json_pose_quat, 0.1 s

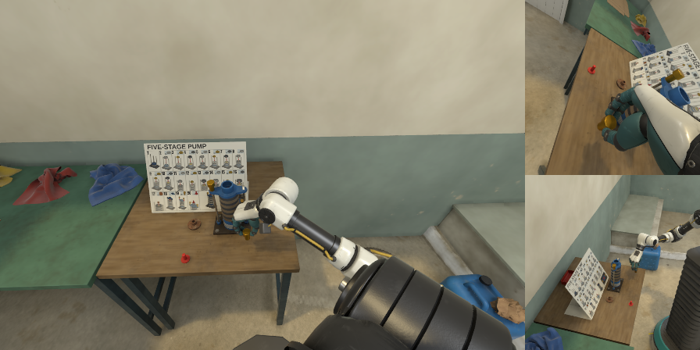R 406 -305 143, 1 0 -100, 85 52 0, 20, tips 15 30 124, 24 64 125, 6 65 125, -10 40 58, -21 41 53. Base. Head -42 41. Camera 53 -62 756, 57 -50 -65, -67 -75 0
{"arm": {"position": [0.406, -0.305, 0.143], "rotation": [0.003, 0.488, 0.873, 0.000], "gripper": 0.020, "thumb": [0.015, 0.030, 0.124], "index": [0.024, 0.064, 0.125], "middle": [0.006, 0.065, 0.125], "ring": [-0.010, 0.040, 0.058], "little": [-0.021, 0.041, 0.053]}, "base": [0.000, 0.000, 0.000], "head": [-0.728, 0.709]}

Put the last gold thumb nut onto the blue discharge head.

{"arm": {"position": [0.428, -0.322, 0.193], "rotation": [0.003, 0.415, 0.910, 0.001], "gripper": 0.005, "thumb": [0.016, 0.043, 0.120], "index": [0.023, 0.056, 0.123], "middle": [0.006, 0.059, 0.123], "ring": [-0.010, 0.041, 0.057], "little": [-0.021, 0.041, 0.052]}}
